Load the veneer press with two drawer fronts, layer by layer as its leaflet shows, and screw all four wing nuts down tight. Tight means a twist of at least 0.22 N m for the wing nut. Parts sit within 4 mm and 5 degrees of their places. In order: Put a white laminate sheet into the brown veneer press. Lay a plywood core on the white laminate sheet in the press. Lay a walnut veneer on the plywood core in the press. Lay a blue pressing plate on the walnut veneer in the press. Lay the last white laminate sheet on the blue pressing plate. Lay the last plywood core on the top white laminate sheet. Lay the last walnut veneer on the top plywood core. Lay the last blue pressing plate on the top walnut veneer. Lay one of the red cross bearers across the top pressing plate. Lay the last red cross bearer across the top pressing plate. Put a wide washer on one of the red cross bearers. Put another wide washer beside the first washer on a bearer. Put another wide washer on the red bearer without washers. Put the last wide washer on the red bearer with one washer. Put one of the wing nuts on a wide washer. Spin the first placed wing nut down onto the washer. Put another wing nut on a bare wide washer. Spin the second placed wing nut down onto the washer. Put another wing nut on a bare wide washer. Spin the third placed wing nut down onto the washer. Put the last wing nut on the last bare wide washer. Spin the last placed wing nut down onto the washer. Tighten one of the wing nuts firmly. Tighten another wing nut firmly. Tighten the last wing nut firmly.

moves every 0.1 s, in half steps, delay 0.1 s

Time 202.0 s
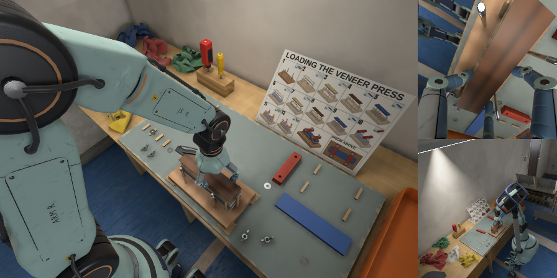C552 R493652334500600501569499572082t500463647i546531646m454531647e450524295

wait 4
R500502500
R500506502
R500510502
R500514500
R500518500
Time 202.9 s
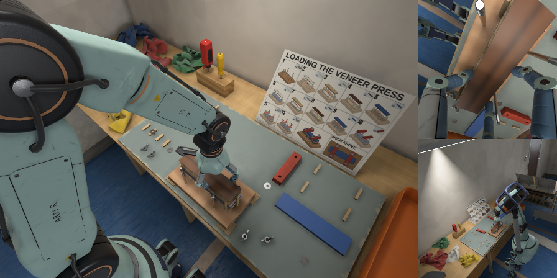C552 R493653334500600501569499572082t500463647i546531646m454531647e451524296

R500518500
R500516500
R500510500
R500506500
hold
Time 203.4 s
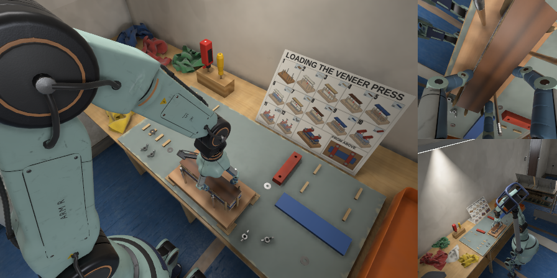C552 R493657334500600501569499572082t500463647i546531646m454531647e454525298

hold
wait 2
Rt500502500i500498500m500498500
Rt500499500i500499500m500500501
Rt500498500i502501500m498501500
R500496500t500497500i504502500m496502500
